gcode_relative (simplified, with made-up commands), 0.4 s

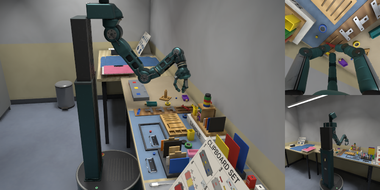R 519 -117 992, 3 8 -100, -35 93 7, 14, tips 0 -16 153, 14 8 153, -13 8 153. Base. Camera 161 -1507 1569, 6 91 -40, 100 -7 1

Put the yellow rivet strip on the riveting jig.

G91 G1 X0.0 Y0.0 Z-6.9 A0.0 B0.0 C0.0 S14.8
